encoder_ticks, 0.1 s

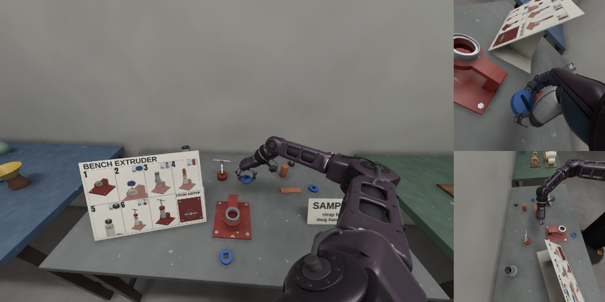R joints 35 81 -44 90 109 -54 -48, 448 -390 128, 0 -1 -100, 72 69 0, 39, tips 13 11 105, 21 63 106, 5 62 105, -9 36 47, -18 35 43. Torso joints 640. Base. Camera 121 -54 616, 65 -47 -59, -58 -81 0
2452,2966,1551,3072,3284,1429,1505,39,13,11,105,21,63,106,5,62,105,-9,36,47,-18,35,43,640,0,0,2048

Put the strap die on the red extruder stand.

2448,2973,1558,3148,3299,1397,1463,24,14,27,103,20,56,104,5,56,104,-9,36,46,-18,34,43,640,0,0,2048
